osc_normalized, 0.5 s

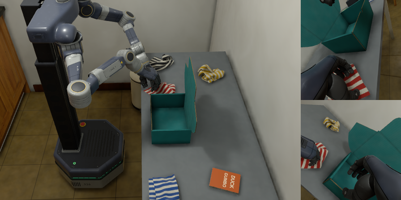R 453 -216 1003, 0 0 -100, 98 20 0, 35, tips 15 22 124, 21 71 125, 4 71 125, -13 72 122, -27 74 110. L 453 -55 847, 2 -2 -100, -66 75 -3, 42, tips 15 -19 124, 21 -75 126, 4 -75 125, -13 -76 122, -28 -78 110. Base. Camera 464 -1420 2044, 0 72 -69, 100 0 0

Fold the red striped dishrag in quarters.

[0.000, 0.000, 0.000, 0.000, 0.000, 0.000, 0.27, 0.000, 0.000, 0.000, 0.000, 0.000, 0.000, 0.000, 0.000, 0.000, 0.000, 0.000, 0.000, 0.000, 0.000, 0.000, -0.006, -0.011, -0.014, 0.002, -0.002, -0.066, 0.09, 0.000, 0.000, 0.000, 0.000, 0.000, 0.000, 0.000, 0.000, 0.000, 0.000, 0.000, 0.000, 0.000, -0.008, 0.000, 0.000, 0.000, 0.000]
